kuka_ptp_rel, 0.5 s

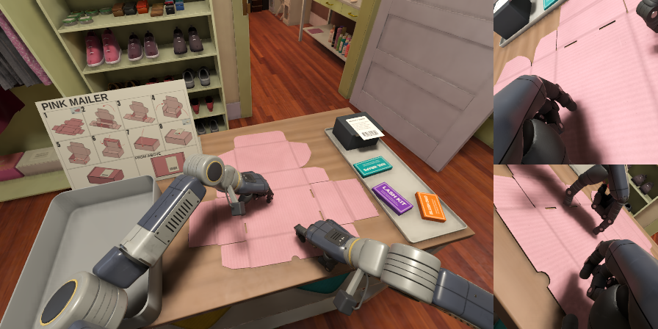R joints 48 33 -95 124 12 -75 30, 389 -5 19, 15 10 -98, 82 54 18, 28, tips 16 17 106, 16 77 107, 6 44 75, -10 40 66, -22 39 60. L joints 43 66 -78 82 84 -66 -35, 533 116 22, 0 0 -100, -40 92 0, 47, tips 16 -5 123, 16 -89 126, 6 -44 74, -10 -40 66, -22 -39 60. Torso joints 509. Base. Camera 173 142 584, 68 -1 -73, -7 -100 -5

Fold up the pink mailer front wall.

R: PTP_REL {A1 4.35, A2 -0.66, A3 -4.94, A4 -1.20, A5 -0.67, A6 3.38, A7 -0.53}
L: PTP_REL {A1 0.11, A2 -1.34, A3 -1.74, A4 -1.08, A5 -0.45, A6 1.94, A7 -1.32}
L: GRIP(47.8)
L: SET_index({index_x -0.1, index_y 0.0, index_z -0.9})
SET_torso({t1 1.3})
